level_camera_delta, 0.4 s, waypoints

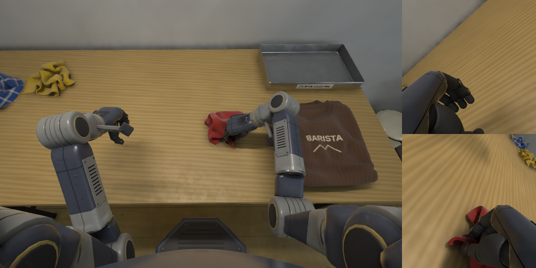R 126 665 353, -1 100 0, -100 -1 9, 0, tips 16 50 123, 15 68 125, 6 44 73, -10 40 65, -21 39 58. L -245 536 310, 0 100 0, -2 0 -100, 40, tips 15 -19 124, 21 -74 125, 4 -74 125, -12 -75 121, -27 -77 109. Base. Head 0 60. Camera 1483, 0 87 50, 100 0 0

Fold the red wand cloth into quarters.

R501480493500500499500t505534480i507465484m500500496r500500496l501500496 L500500500500500500499t500500500m500499500l500500501 B500500500 E500500
